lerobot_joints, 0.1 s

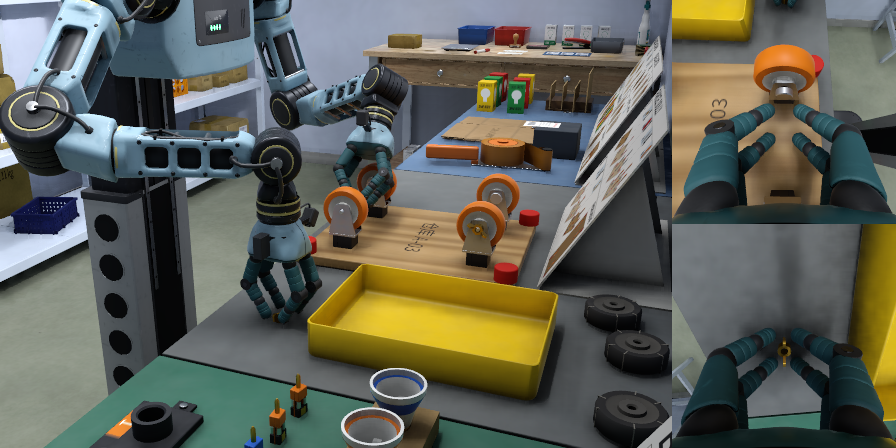R joints -2 52 -17 109 48 -87 34, 375 -340 859, 0 0 -100, 99 -15 0, 16, tips 19 -16 131, 19 16 131, -19 16 131, -19 -16 130. L joints 6 12 -28 111 47 -86 38, 377 -15 931, -1 -64 -77, -100 0 1, 18, tips 18 17 131, 19 -17 131, -19 -18 131, -19 18 131. Torso joints 802. Base. Camera 781 -1176 1316, -34 88 -34, 93 36 -1
{"right_j1.pos": -2.5, "right_j2.pos": 52.0, "right_j3.pos": -16.6, "right_j4.pos": 109.0, "right_j5.pos": 47.6, "right_j6.pos": -86.9, "right_j7.pos": 33.8, "right_grip.pos": 14, "right_thumb_x.pos": 18.6, "right_thumb_y.pos": -16.2, "right_thumb_z.pos": 130.8, "right_index_x.pos": 18.6, "right_index_y.pos": 15.5, "right_index_z.pos": 130.6, "right_middle_x.pos": -18.6, "right_middle_y.pos": 15.5, "right_middle_z.pos": 130.5, "right_ring_x.pos": -18.6, "right_ring_y.pos": -15.6, "right_ring_z.pos": 130.4, "left_j1.pos": 6.4, "left_j2.pos": 12.2, "left_j3.pos": -28.5, "left_j4.pos": 110.6, "left_j5.pos": 47.3, "left_j6.pos": -86.5, "left_j7.pos": 37.8, "left_grip.pos": 16, "left_thumb_x.pos": 18.3, "left_thumb_y.pos": 17.2, "left_thumb_z.pos": 131.0, "left_index_x.pos": 18.6, "left_index_y.pos": -17.3, "left_index_z.pos": 131.3, "left_middle_x.pos": -18.6, "left_middle_y.pos": -17.6, "left_middle_z.pos": 130.7, "left_ring_x.pos": -18.6, "left_ring_y.pos": 17.5, "left_ring_z.pos": 131.0, "t1.pos": 802.5, "forward.pos": 0.0, "left.pos": 0.0, "turn_left.pos": 0.0}

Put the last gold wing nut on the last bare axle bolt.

{"right_j1.pos": -2.6, "right_j2.pos": 52.0, "right_j3.pos": -16.6, "right_j4.pos": 109.0, "right_j5.pos": 47.5, "right_j6.pos": -86.7, "right_j7.pos": 33.9, "right_grip.pos": 14, "right_thumb_x.pos": 18.6, "right_thumb_y.pos": -14.2, "right_thumb_z.pos": 130.8, "right_index_x.pos": 18.6, "right_index_y.pos": 14.0, "right_index_z.pos": 130.8, "right_middle_x.pos": -18.6, "right_middle_y.pos": 13.5, "right_middle_z.pos": 131.0, "right_ring_x.pos": -18.6, "right_ring_y.pos": -14.2, "right_ring_z.pos": 131.0, "left_j1.pos": 6.4, "left_j2.pos": 12.2, "left_j3.pos": -28.5, "left_j4.pos": 110.6, "left_j5.pos": 47.3, "left_j6.pos": -86.5, "left_j7.pos": 37.8, "left_grip.pos": 17, "left_thumb_x.pos": 18.3, "left_thumb_y.pos": 17.4, "left_thumb_z.pos": 131.0, "left_index_x.pos": 18.6, "left_index_y.pos": -17.7, "left_index_z.pos": 131.4, "left_middle_x.pos": -18.6, "left_middle_y.pos": -17.9, "left_middle_z.pos": 130.8, "left_ring_x.pos": -18.6, "left_ring_y.pos": 17.5, "left_ring_z.pos": 131.5, "t1.pos": 802.5, "forward.pos": 0.0, "left.pos": 0.0, "turn_left.pos": 0.0}
